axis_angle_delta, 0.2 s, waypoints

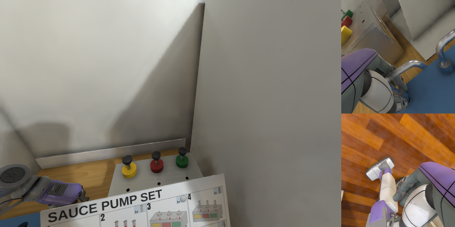R -28 -214 472, 75 43 -50, -60 12 -79, 30, tips 15 25 124, 21 69 125, 4 69 126, -12 70 122. L 327 400 830, 10 4 -99, -34 94 0, 8, tips 15 -35 124, 25 -58 126, 6 -57 125, -10 -40 61. Base. Camera 181 18 1330, 88 17 -45, 20 -98 0

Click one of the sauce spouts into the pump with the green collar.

right position: -0.1 -0.1 0.0; gripper: 3.0; thumb: 0.0 0.0 0.0; index: 0.0 0.0 0.0; ring: 0.0 0.0 0.0
left position: 0.2 -1.0 3.0; gripper: 0.0; thumb: 0.3 -2.4 -1.0; index: -0.3 1.4 -0.5; middle: -0.1 1.2 -0.6; ring: 0.0 0.0 -0.3
base: 0.0 0.0 0.0
